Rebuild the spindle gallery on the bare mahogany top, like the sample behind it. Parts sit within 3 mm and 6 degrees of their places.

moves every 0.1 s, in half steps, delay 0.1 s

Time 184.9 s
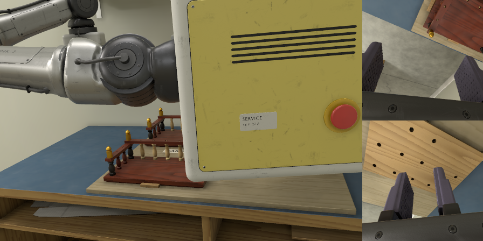C516 R566559478500600499596500527029e646522465 L440527461500600500600500497094e387506403

R541500556500540500500
R542500554502540500500
R542500554502538500500
R542500554500538500500
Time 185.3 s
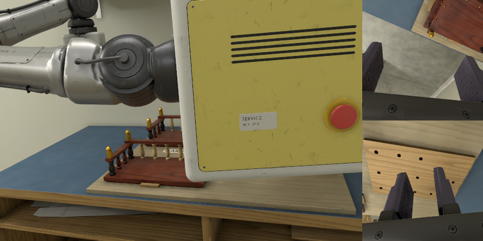C516 R574559489499600500600501499029e651522462 L440527461500600500600500497094e387506403

R542500554500538498500
R542500554500538498500
R536500549500528500500
R530500540500516500500
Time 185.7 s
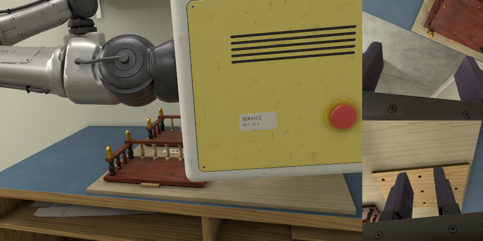C516 R583559500500600499596500474029e653522460 L440527461500600500600500497094e387506403

R518500523
hold
hold
hold
hold
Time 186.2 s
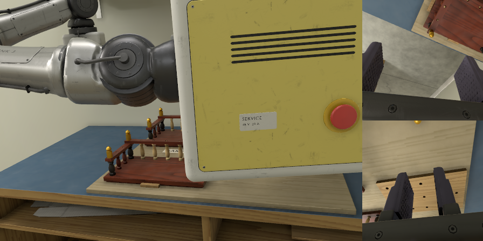C516 R585559503500600500596500471029e654522460 L440527461500600500600500497094e387506403

R502516511
R506536523e498508502
R510564538
R512582549
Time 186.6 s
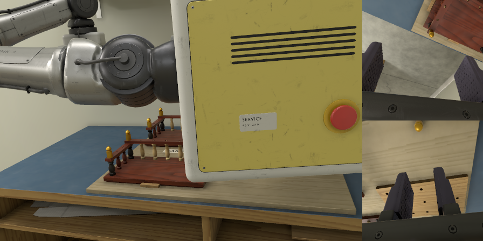C516 R586566508500600500596500471029e653524460 L440527461500600500600500497094e388507403

R511598540
R508602526502502500500
R504592511
R500570502
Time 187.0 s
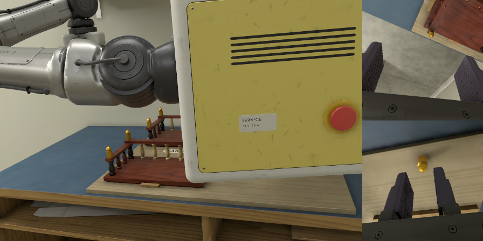C516 R588586514500600500596500470029e650534461 L440527461500600500600500497094e388507403

R500548500
R500532500
R500516500
hold
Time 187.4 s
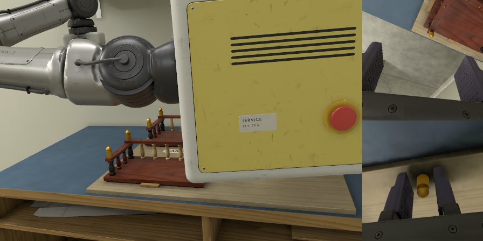C516 R588594514500600500596500471029e649538460 L440527461500600500600500497094e388507403

hold
R500500500500500500470
hold
R500500500
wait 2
